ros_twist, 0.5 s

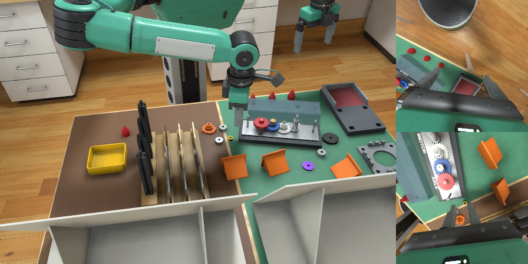R 576 -123 80, 0 0 -100, 81 -59 0, 28. L 451 217 153, 0 0 -100, 0 100 0, 110. Camera 1158 -494 673, -67 29 -68, 43 90 -5

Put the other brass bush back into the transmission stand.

right_twist: {linear: {x: -0.011, y: -0.032, z: -0.094}, angular: {x: 0.00, y: 0.00, z: 0.00}}
right_gripper: {position: 0.028}
left_twist: {linear: {x: 0.000, y: 0.000, z: 0.000}, angular: {x: 0.00, y: 0.00, z: 0.00}}
left_gripper: {position: 0.110}
